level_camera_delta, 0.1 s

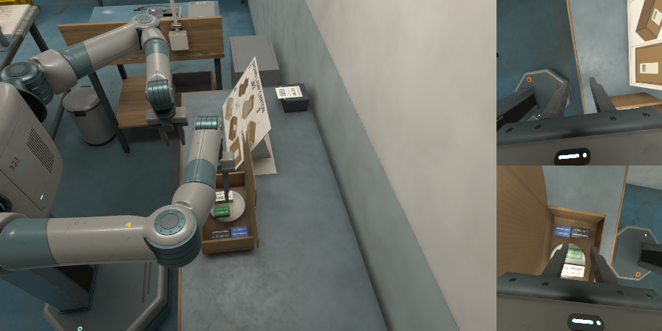R -95 882 536, 4 96 -28, -99 1 -12, 50. L -264 883 783, -2 99 14, 99 0 11, 48. Base. Camera 1050, 0 80 61, 100 -1 0

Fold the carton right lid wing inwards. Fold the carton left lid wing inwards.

R503450461504501502497 L529480495500500500499 B500500500
